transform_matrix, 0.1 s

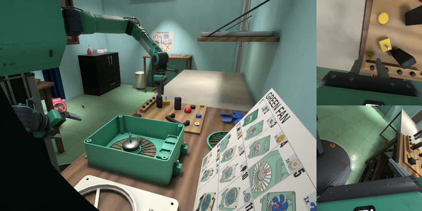R 268 -3 792, -13 81 -57, 60 52 61, 110. L 455 499 823, 0 0 -100, 15 -99 0, 40. Base. Camera 922 -406 1153, -44 82 -37, 88 47 -1
right matrix: -0.791 0.596 -0.134 0.268 0.257 0.524 0.812 -0.003 0.554 0.608 -0.568 0.792; gripper: 0.110
left matrix: 0.989 0.151 0.000 0.455 0.151 -0.989 -0.003 0.499 -0.001 0.003 -1.000 0.823; gripper: 0.040
base: 0.000 0.000 0.000

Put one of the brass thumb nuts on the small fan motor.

right matrix: -0.792 0.596 -0.134 0.268 0.257 0.524 0.812 -0.003 0.554 0.608 -0.568 0.792
left matrix: 0.988 0.152 0.002 0.454 0.152 -0.988 0.000 0.498 0.002 0.000 -1.000 0.818
